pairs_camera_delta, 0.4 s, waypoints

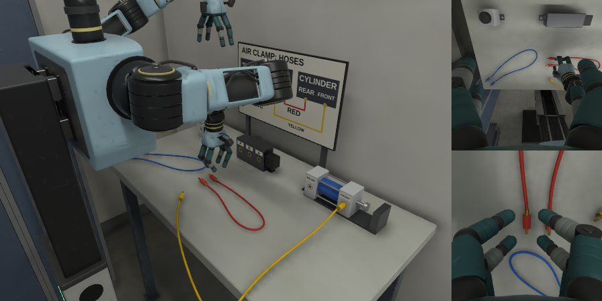R -33 47 1090, 3 88 48, -79 32 -53, 25, tips 18 -21 131, 19 21 131, -19 21 131, -19 -21 131. L -38 -382 1102, 3 87 48, 64 35 -68, 112, tips 19 66 131, 19 -66 131, -19 -66 131, -19 66 131. Base. Camera 645, -3 -87 -48

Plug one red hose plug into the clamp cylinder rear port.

R: position x=+1 y=+32 z=+18 rotation rx=+0.4 ry=+0.4 rz=+0.4 grip=-1 thumb thumb_x=+0 thumb_y=+0 thumb_z=+0 index index_x=+0 index_y=+0 index_z=+0 middle middle_x=+0 middle_y=+0 middle_z=+1 ring ring_x=+0 ring_y=+0 ring_z=+0 | L: position x=+0 y=+0 z=+0 rotation rx=+0.0 ry=+0.0 rz=+0.1 | base forward=+0 left=+0 turn_left=+0.0
